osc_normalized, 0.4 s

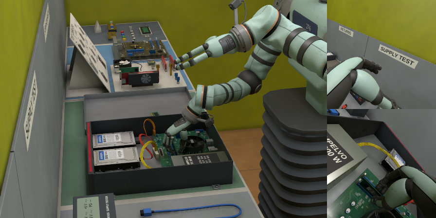R 451 -72 42, 0 0 -100, 100 0 0, 13, tips 12 26 104, 18 52 105, 3 52 105. L 482 296 488, 76 -47 -45, -54 -84 -4, 81, tips 13 10 103, 18 -89 104, 3 -89 105. Base. Camera 705 1477 898, -13 -90 -41, -99 15 -2

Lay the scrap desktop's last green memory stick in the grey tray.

[0.000, 0.000, 0.000, 0.000, 0.000, 0.000, 0.92, 0.000, 0.035, 0.000, 0.000, -0.032, 0.000, 0.000, -0.035, 0.001, 0.000, 0.000, 0.000, 0.000, 0.000, 0.000, -1.00, 0.000, 0.000, 0.000, 0.000, 0.000, 0.000, 0.000, 0.000, 0.000, 0.000, 0.000, 0.000]
